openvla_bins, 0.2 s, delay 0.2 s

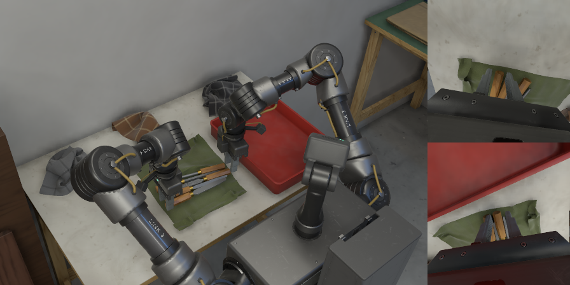R 53 66 1618, -3 72 69, 45 63 -64, 29. L -137 170 1519, -4 72 69, -54 -60 59, 30. Base. Camera 1212, 3 -72 -69

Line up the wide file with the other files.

127 131 131 128 128 128 67 131 130 128 128 126 126 70 128 128 128
